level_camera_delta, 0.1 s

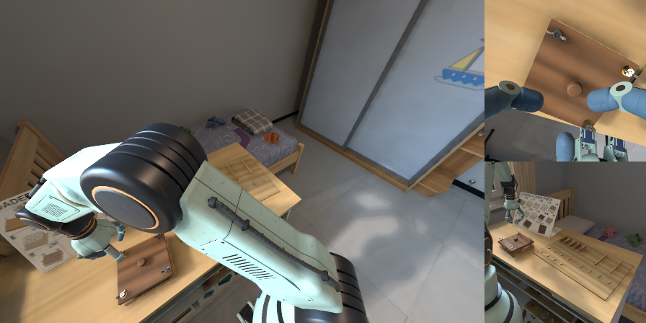R -402 572 186, 1 100 0, 90 0 44, 44, tips 0 -30 133, 26 15 132, -26 15 132. Base. Camera 751, 0 70 72, 100 0 0

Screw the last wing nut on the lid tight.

done
